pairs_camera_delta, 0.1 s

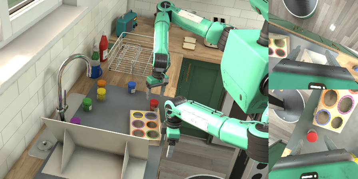R 111 35 1680, -10 85 52, -87 18 -46, 76. L 141 238 1317, -10 83 55, 2 55 -83, 90. Base. Camera 1071, 9 -83 -55

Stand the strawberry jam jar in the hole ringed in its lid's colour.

R: position x=+2 y=-5 z=+5 rotation rx=+1.2 ry=+3.0 rz=+2.0 | L: position x=+0 y=+0 z=+0 | base forward=+0 left=+0 turn_left=+0.0
